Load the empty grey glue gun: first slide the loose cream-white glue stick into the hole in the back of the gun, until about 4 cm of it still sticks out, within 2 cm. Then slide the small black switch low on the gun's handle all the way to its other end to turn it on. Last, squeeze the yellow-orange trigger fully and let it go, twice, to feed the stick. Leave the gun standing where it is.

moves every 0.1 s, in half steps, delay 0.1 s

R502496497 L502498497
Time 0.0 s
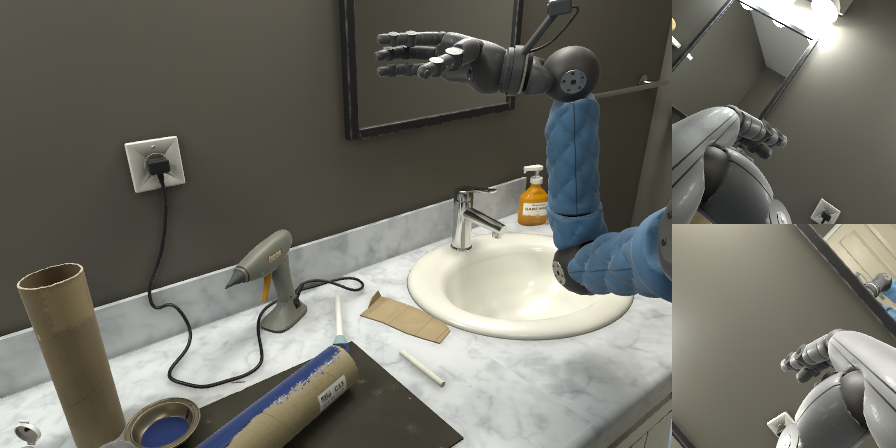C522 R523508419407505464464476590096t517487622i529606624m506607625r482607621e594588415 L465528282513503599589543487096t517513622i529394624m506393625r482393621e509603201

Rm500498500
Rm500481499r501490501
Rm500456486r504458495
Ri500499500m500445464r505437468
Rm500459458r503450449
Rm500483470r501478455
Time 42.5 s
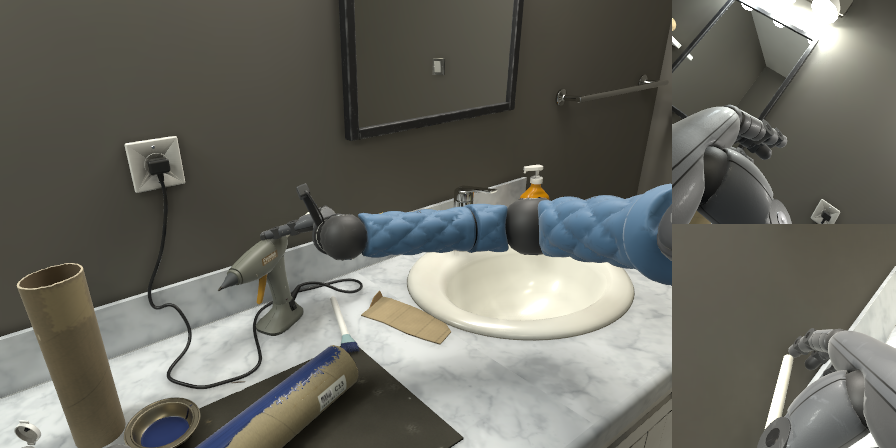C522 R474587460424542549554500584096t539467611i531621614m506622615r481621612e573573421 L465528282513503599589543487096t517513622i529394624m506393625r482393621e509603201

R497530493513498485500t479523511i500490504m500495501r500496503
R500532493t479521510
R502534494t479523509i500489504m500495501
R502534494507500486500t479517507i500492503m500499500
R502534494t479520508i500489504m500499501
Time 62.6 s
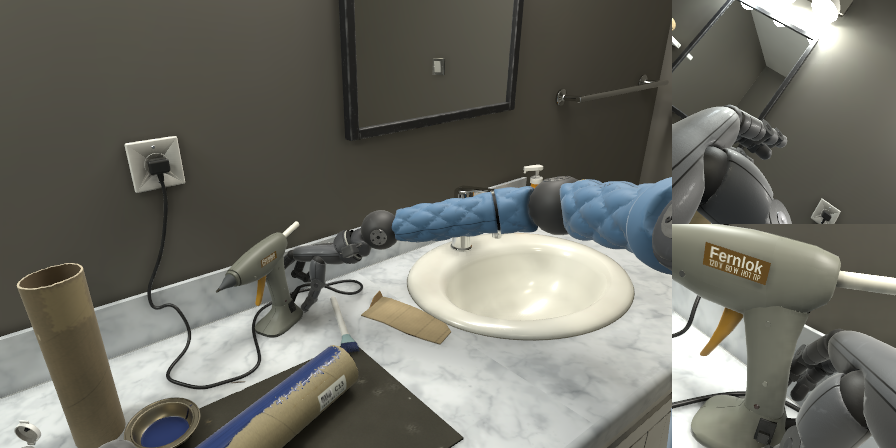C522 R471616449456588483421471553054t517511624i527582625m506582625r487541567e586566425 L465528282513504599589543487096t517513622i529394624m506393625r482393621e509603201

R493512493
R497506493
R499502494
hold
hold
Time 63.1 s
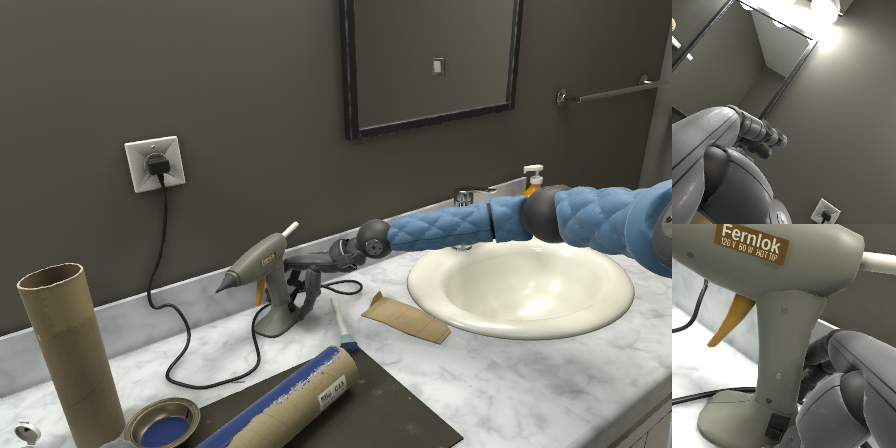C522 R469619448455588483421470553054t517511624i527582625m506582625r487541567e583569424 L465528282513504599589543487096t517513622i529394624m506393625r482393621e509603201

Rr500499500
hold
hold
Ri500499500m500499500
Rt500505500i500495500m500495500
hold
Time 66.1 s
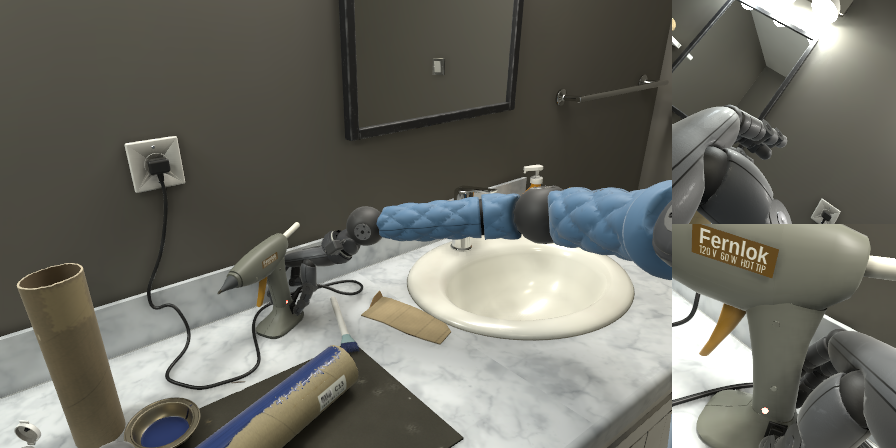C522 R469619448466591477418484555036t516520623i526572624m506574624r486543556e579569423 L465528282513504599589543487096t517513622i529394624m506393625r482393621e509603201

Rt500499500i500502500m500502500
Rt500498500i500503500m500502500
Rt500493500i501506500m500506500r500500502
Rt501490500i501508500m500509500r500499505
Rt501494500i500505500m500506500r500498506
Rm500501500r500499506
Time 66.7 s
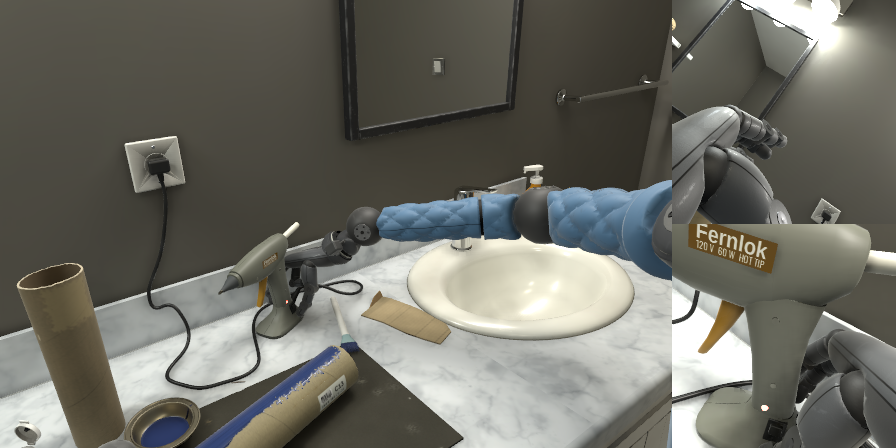C522 R469619448467591477418484555050t516514623i527580624m506581624r487541559e579569423 L465528282513504599589543487096t517513622i529394624m506393625r482393621e509603201

R503494499502500501500r500500505
R504492501504500505500r500501504
R509488501505500511500
R513482502509500516500r500500501
R517478504509500516500
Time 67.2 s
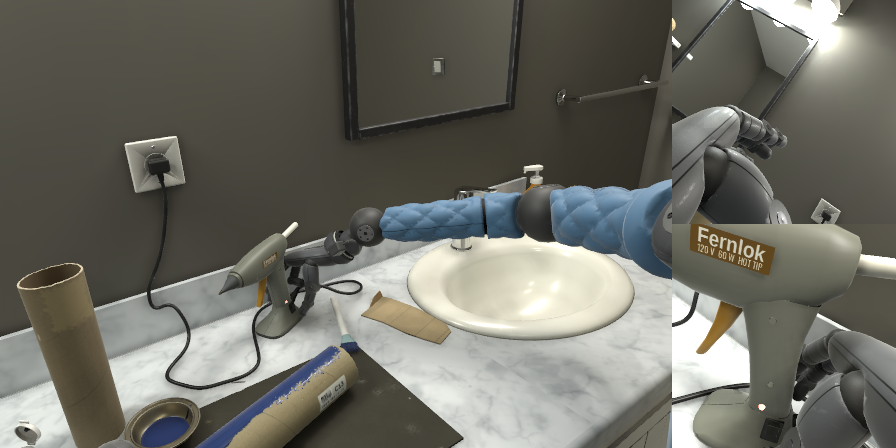C522 R470618448463590479419480555054t517511623i527582624m506583624r487541566e581568424 L465528282513504599589543487096t517513622i529394624m506393625r482393621e509603201

R519472508506500509500
R518470513504500505500
R516472511
R513480506
R508488503
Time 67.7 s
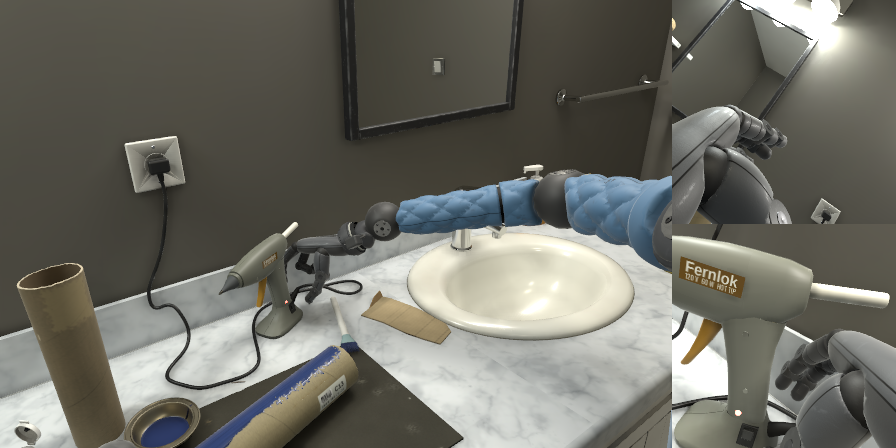C522 R474612452456588483421470554054t517511623i527582624m506583624r487540567e588563425 L465528282513504599589543487096t517513622i529394624m506393625r482393621e509603201

hold
hold
R501498496
R497504491499498497500
R492510487498496496500
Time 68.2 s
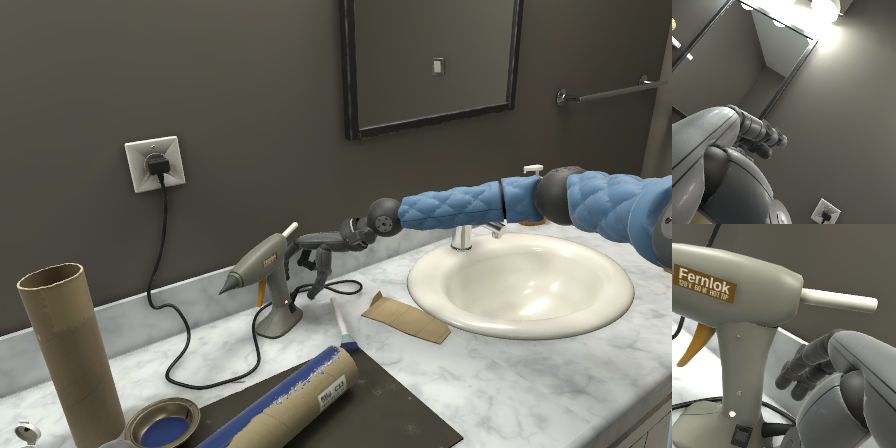C522 R474611452456588483421471554054t517511623i527582624m506583624r487540567e588562425 L465528282513504599589543487096t517513622i529394624m506393625r482393621e509603201

R485518483496496495500
R483524479496496492500
R484524481
R487518486498498499500
R494512491
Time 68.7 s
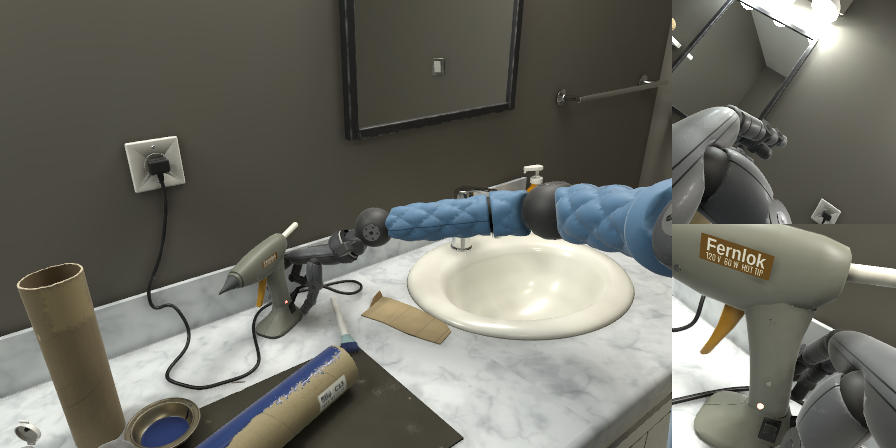C522 R470618448461590479418477552054t517511623i527582624m506583624r487540567e583568424 L464528282513504599589543487096t517513622i529394624m506393625r482393621e509603201

R497506493
R501502496
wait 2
Rt500505500i499495500m500495500
hold
Rt500505500i500495500m500495500
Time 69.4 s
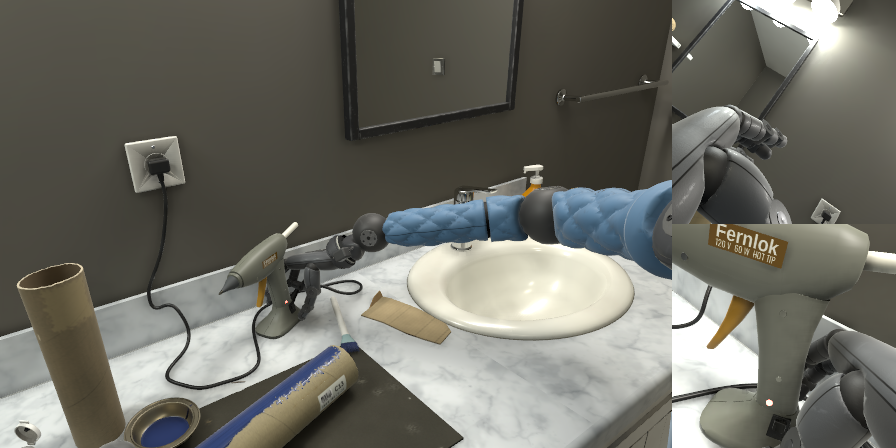C522 R469619447461590479417477551052t517512623i527581624m506581624r487540567e582569423 L465528282513504599589543487096t517513622i529394624m506393625r482393621e509603201

Rt500504500i500496500m500501500
Rt500504500i500501500m500501500
Rt500504500
Rt500504500
R501498498t500504500
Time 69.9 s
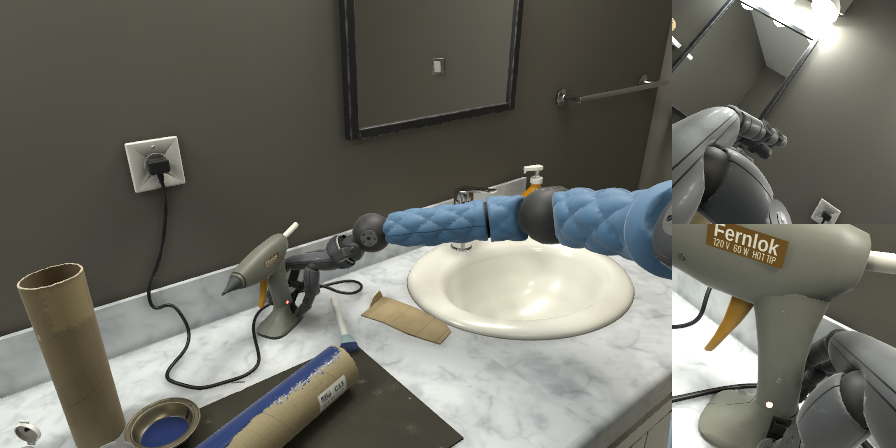C522 R469619447461590479417477551043t517519623i526577624m506580625r487540566e582569423 L465528282513504599589543487096t517513622i529394624m506393625r482393621e509603201

R501498498500500500500t500504500
Ri500498500m500498499
Rt500505499i500497500m500496499r500500499
Ri500496500r500500498
Rt500505499m500496500r500500497
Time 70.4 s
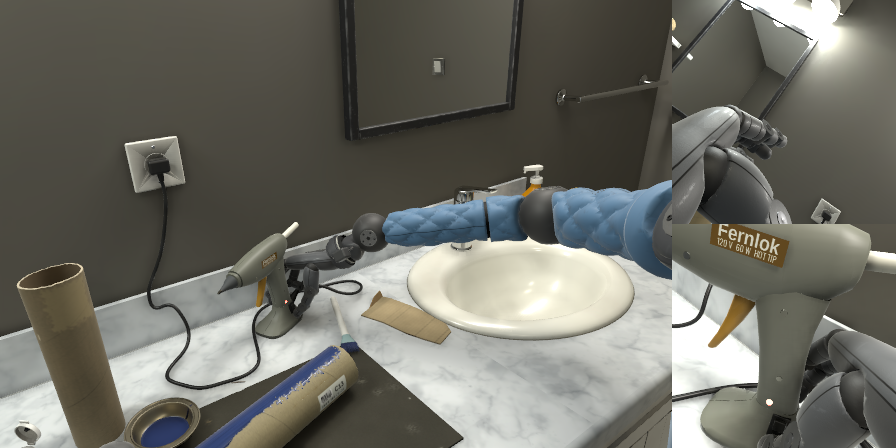C522 R469619447461590479417477551040t517522624i526578624m506579624r487540566e581569423 L465528282513504599589543487096t517513622i529394624m506393625r482393621e509603201

hold
R501498498498500496500
R501496498496500492500
R501494498494500488500
R501494498493500485500
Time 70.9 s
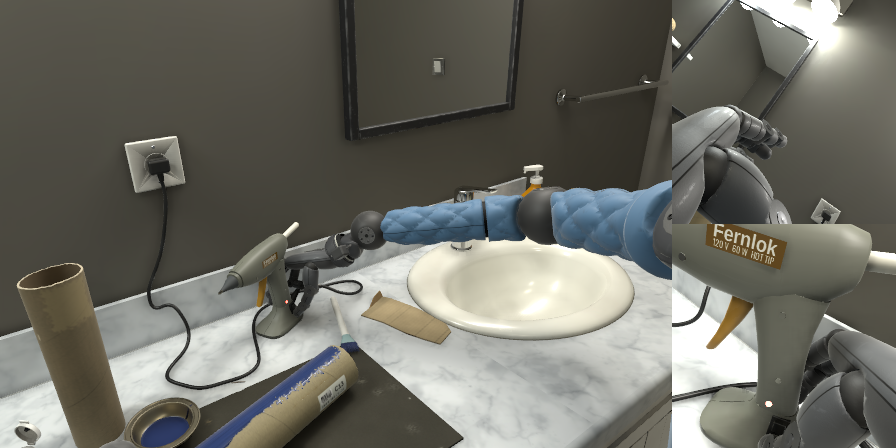C522 R469619447464591477417480552039t517522623i526577624m506578624r487540563e580569423 L465528282513504599589543487096t517513622i529394624m506393625r482393621e509603201

R498494499493500485500
R498494499492500487500t500507499i500497500m500496500
R501494498492500490500t501508499r500501499
Rt501509498i500496499m500495499
R502498497499500497500t502511498m500494499r500500499
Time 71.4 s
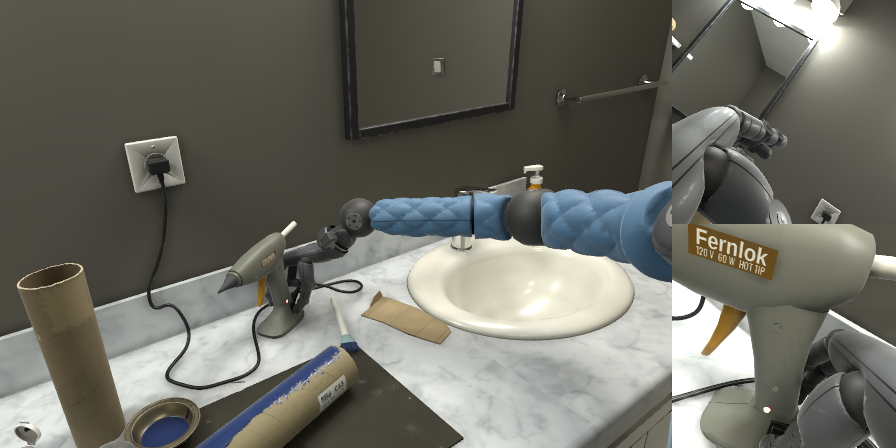C522 R469618447475592471415494553037t516522623i526575625m506577624r487541563e575569422 L465528282513504599589543487096t517513622i529394624m506393625r482393621e509603201

Rt502512498i500495500r500500499
R501498498
Rt502514497i500494500m500493499r500500499
hold
Rt502516496i500493498m500492498r500500498
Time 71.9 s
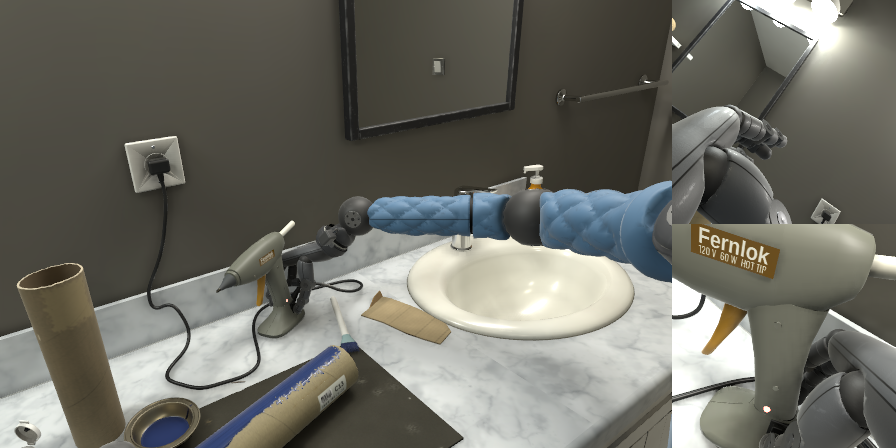C522 R469618447476592471415495552036t516523623i526575625m506577624r487541561e575569422 L465528282513504599589543487096t517513622i529394624m506393625r482393621e509603201

hold
Rt501511498i500495499m500495499r500500499
Rt500502500i500499501m500499500r500500501
Rt500499500i500501501m500501500
Rt500499500i500502500m500502500
Rt500499500i500502500m500502500
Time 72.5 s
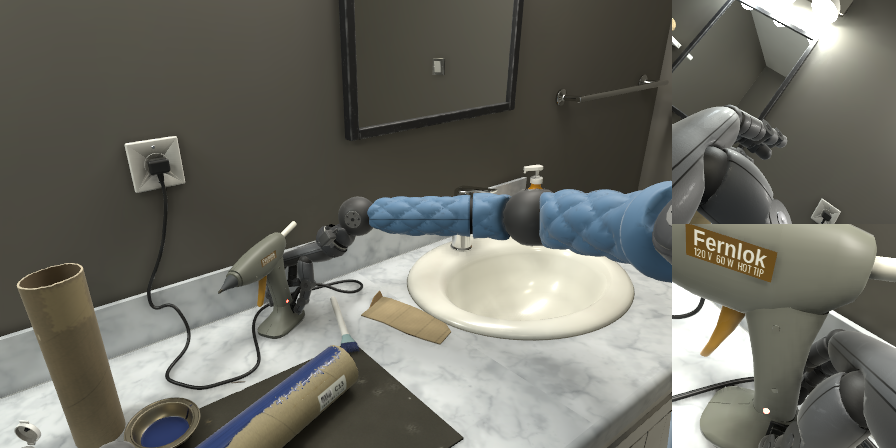C522 R469618447476593471415495552039t516521624i526575625m506577624r487541561e575569422 L465528282513504599589543487096t517513622i529394624m506393625r482393621e509603201

Rt501499500i500503500m500503500
Rt501491500i501506500m500507500r500500502
Rr500499504
Ri500503500m500503501r500499504
Rm500498501r500500503
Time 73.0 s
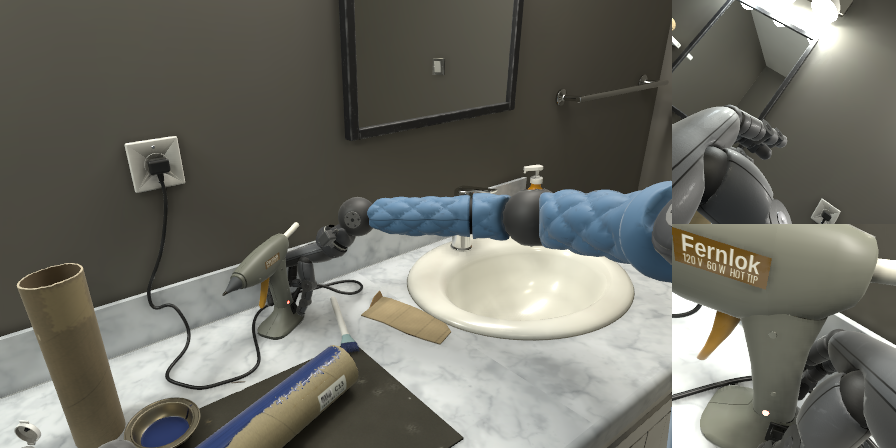C522 R469619447476593470415495552053t517514624i527581625m506585624r487541563e575569422 L465528282513504599589543487096t517513622i529394624m506393625r482393621e509603201

R502496497502500501500m500497500r500500502
R506494499504500508500
R507492500509500516500
R510488502513502524500m500499500
R515484503513500526500
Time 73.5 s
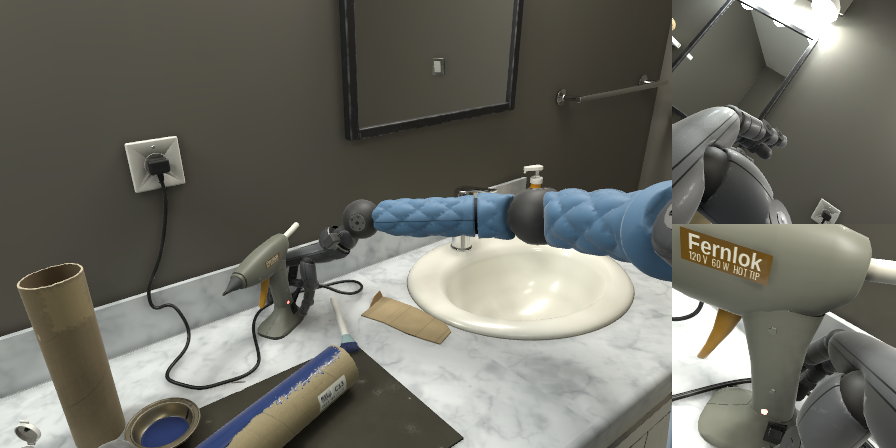C522 R470618447471592474416488552055t517511624i527582625m506583625r487540566e578569423 L465528282513504599589543487096t517513622i529394624m506393625r482393621e509603201

R519474508511500520500
R521468512506500512500
R520470514503500507500
R515478510
R508486503
